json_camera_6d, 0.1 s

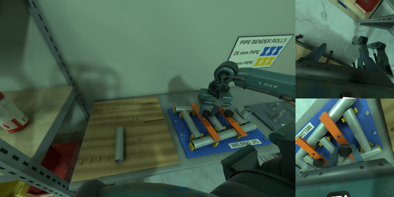R 269 69 526, 0 77 64, -98 -13 16, 39. L -454 305 127, 0 77 64, 88 -30 37, 110. Base. Head -24 40. Camera 491, 0 -77 -64
{"right": {"position": [0.269, 0.069, 0.526], "rotation": [-0.208, 0.629, -0.749, -0.978, -0.130, 0.162], "gripper": 0.039}, "left": {"position": [-0.454, 0.305, 0.127], "rotation": [-0.479, -0.565, 0.672, 0.878, -0.304, 0.369], "gripper": 0.110}, "base": [0.000, 0.000, 0.000], "head": [-0.417, 0.698]}

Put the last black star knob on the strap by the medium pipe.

{"right": {"position": [0.269, 0.077, 0.533], "rotation": [-0.208, 0.635, -0.744, -0.978, -0.138, 0.155], "gripper": 0.031}, "left": {"position": [-0.454, 0.305, 0.127], "rotation": [-0.479, -0.565, 0.672, 0.878, -0.304, 0.369], "gripper": 0.110}, "base": [0.000, 0.000, 0.000], "head": [-0.416, 0.698]}
